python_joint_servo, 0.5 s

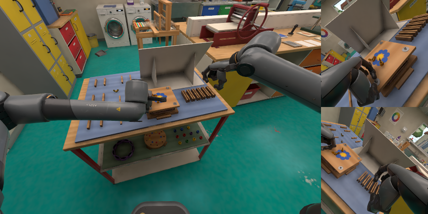R joints 43 80 -31 121 75 -67 29, 576 -235 190, 1 0 -100, 92 39 0, 17, tips 17 23 108, 26 70 109, 6 43 75, -13 40 67. L joints 72 59 -82 125 40 -75 92, 544 56 74, 1 -1 -100, -100 0 -1, 3, tips 16 -31 107, 25 -56 109, 6 -45 64, -14 -42 57. Torso joints 568. Base. Head 0 47. Camera 130 0 522, 68 -1 -73, -1 -100 0
right.servo_j([0.755, 1.395, -0.546, 2.119, 1.307, -1.166, 0.501])
right.gripper.move(0.017)
right.move_thumb(0.017, 0.023, 0.108)
right.move_index(0.026, 0.070, 0.109)
right.move_middle(0.006, 0.043, 0.075)
right.move_ring(-0.013, 0.040, 0.067)
left.servo_j([1.254, 1.022, -1.424, 2.188, 0.706, -1.310, 1.605])
left.gripper.move(0.003)
left.move_thumb(0.016, -0.031, 0.107)
left.move_index(0.025, -0.056, 0.109)
left.move_middle(0.006, -0.045, 0.064)
left.move_ring(-0.014, -0.042, 0.057)
torso.move(0.568)
base.move(0.000, 0.000, 0.000)
head.move(-0.008, 0.819)

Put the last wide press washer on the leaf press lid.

right.servo_j([0.757, 1.393, -0.548, 2.114, 1.307, -1.166, 0.499])
right.gripper.move(0.018)
right.move_thumb(0.017, 0.022, 0.108)
right.move_middle(0.006, 0.044, 0.074)
right.move_ring(-0.013, 0.040, 0.066)
left.servo_j([1.248, 1.010, -1.432, 2.175, 0.698, -1.306, 1.605])
left.gripper.move(0.000)
left.move_thumb(0.018, -0.040, 0.103)
left.move_index(0.024, -0.047, 0.104)
left.move_ring(-0.013, -0.042, 0.057)
head.move(-0.006, 0.819)
